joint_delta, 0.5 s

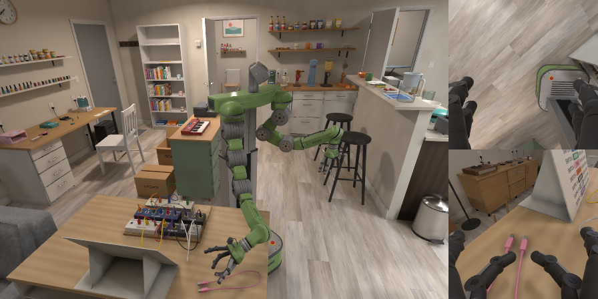R joints 23 27 3 60 -36 -96 -155, 485 -617 858, -20 -89 -41, -97 22 0, 126, tips 18 -83 142, 18 82 143, -18 18 146, -18 -18 146. L joints 34 -40 95 63 73 -162 129, 363 385 941, 0 0 -100, 0 -100 0, 126, tips 18 74 147, 18 -74 147, -18 -74 147, -18 74 147. Torso joints 692. Base. Camera 1138 -990 1775, -74 51 -43, 58 81 -4

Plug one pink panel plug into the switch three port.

R536584445366443584558499i500500500m500500500r500500500 L500500499500500500500500 B500500500
